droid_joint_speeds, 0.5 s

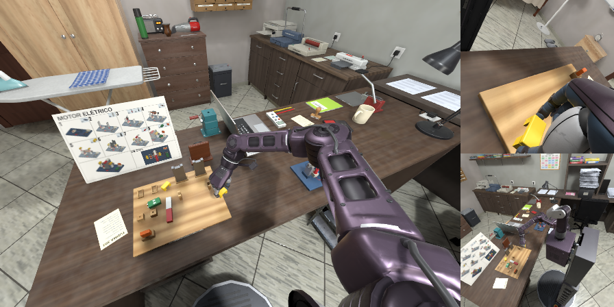R joints 83 30 -112 79 130 -60 -94, 457 -60 66, 1 0 -100, -56 83 -1, 18, tips 13 18 104, 12 61 105, 5 37 55, -8 33 50, -18 33 45. Torso joints 661. Base. Head -13 46. Camera 130 -19 614, 68 -15 -72, -22 -98 0

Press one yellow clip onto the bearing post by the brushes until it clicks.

[0.12, 0.49, -0.06, 0.26, 0.00, 0.26, 0.36, 0.96, 0.000, 0.000, 0.000, 0.000, 0.000, 0.000, 0.000, 0.002, -0.002, 0.000, 0.002, -0.003, 0.000, 0.002, -0.001, 0.000, 0.000, 0.000, 0.000, 0.00, 0.00]
